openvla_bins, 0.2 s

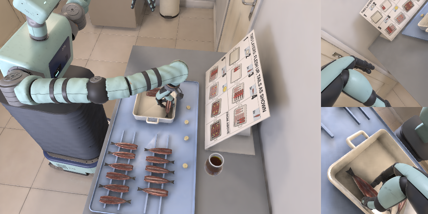R 32 -6 994, 34 59 73, -93 10 35, 14, tips 13 20 104, 13 57 105, 5 36 59. L -85 -467 1085, 0 59 81, -98 -16 12, 81, tips 13 10 103, 18 -89 104, 3 -90 105. Base. Camera 827, 0 -59 -81

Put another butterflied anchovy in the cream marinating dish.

128 128 128 128 128 128 49 128 127 128 128 128 128 128 128 128 128 128 128 128 128 128 255 128 128 128 128 128 128 128 128 128 128 128 128
